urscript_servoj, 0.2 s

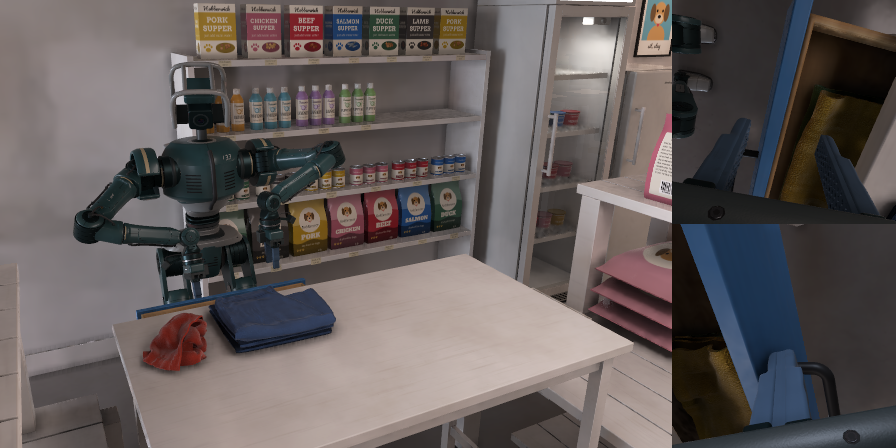R joints 69 43 -101 125 -139 78 1, 383 -137 852, 36 0 -93, -93 1 -36, 0. L joints 106 32 -117 113 -88 68 -12, 407 112 951, 6 1 -100, 100 -1 6, 55. Torso joints 430. Base. Camera 2145 -553 1723, -84 44 -33, 46 89 1
servoj([1.2003, 0.7548, -1.7686, 2.1793, -2.4323, 1.3581, 0.0137]) # right
rq_move(255) # right
servoj([1.8462, 0.5542, -2.0472, 1.9761, -1.5378, 1.1797, -0.2076]) # left
rq_move(127) # left
set_torso([0.430])
set_base([0.000, 0.000, 0.0000])

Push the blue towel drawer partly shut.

servoj([1.1974, 0.7491, -1.7655, 2.1271, -2.4964, 1.3101, -0.0052]) # right
servoj([1.8447, 0.5536, -2.0473, 1.9713, -1.5358, 1.1798, -0.2122]) # left
